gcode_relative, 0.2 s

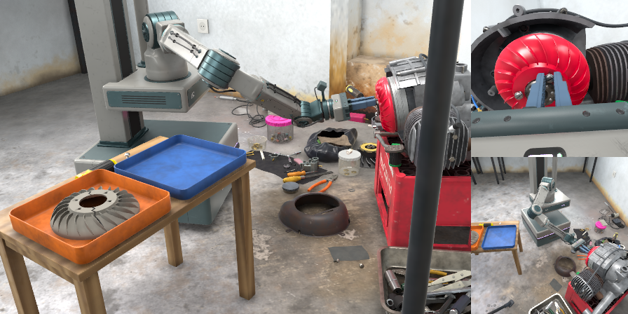R 754 -28 431, 98 13 18, 15 -98 -9, 12. Base. Camera 747 -1588 952, -25 87 -42, 97 25 -6

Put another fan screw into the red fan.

G91 G1 X0.4 Y-0.5 Z0.0 A24.8 B2.0 C5.5 S0.4
M100 (base) 0.1 0.0 0.1
